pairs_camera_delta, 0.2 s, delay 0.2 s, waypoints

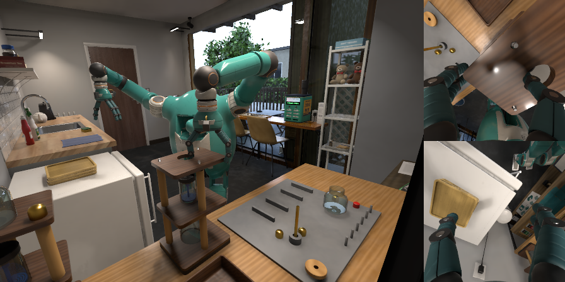R -548 -122 1068, 4 96 28, 95 5 -30, 126, tips 0 -75 146, 12 74 147, -12 74 147. L -8 50 643, 4 96 29, -100 1 9, 92, tips 0 56 146, 12 -52 147, -12 -54 147. Base. Camera 1315, -5 -96 -28

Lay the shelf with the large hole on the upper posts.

R: position x=+0 y=-1 z=+0 | L: position x=+0 y=+6 z=+2 rotation rx=-0.1 ry=-0.1 rz=+0.1 grip=-15 thumb thumb_x=+0 thumb_y=-26 thumb_z=-2 index index_x=+0 index_y=+21 index_z=-1 middle middle_x=+0 middle_y=+21 middle_z=-1 | base forward=+0 left=-1 turn_left=+0.0
